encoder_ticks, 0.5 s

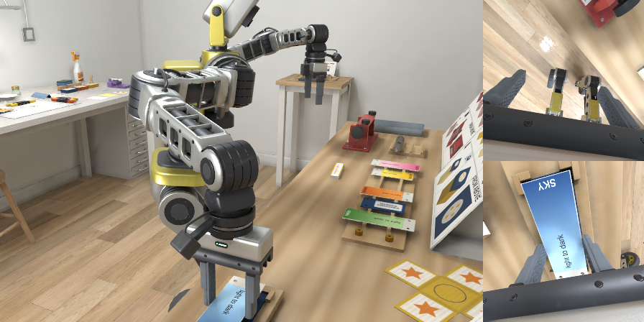R joints 83 132 -97 67 -81 81 -121, -30 -724 42, 0 0 -100, -83 56 0, 55. L joints 105 44 -87 115 -75 98 -108, 375 150 167, 0 0 -100, 0 -100 0, 110. Torso joints 321. Base. Camera -98 -1232 435, 15 93 -33, 99 -16 1
2996,3546,947,2815,1124,2969,669,55,3237,2550,1062,3357,1198,3158,823,110,321,0,0,2048

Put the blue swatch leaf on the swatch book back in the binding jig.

2999,3549,940,2823,1120,2958,675,49,3237,2550,1062,3357,1197,3158,823,110,321,0,0,2048
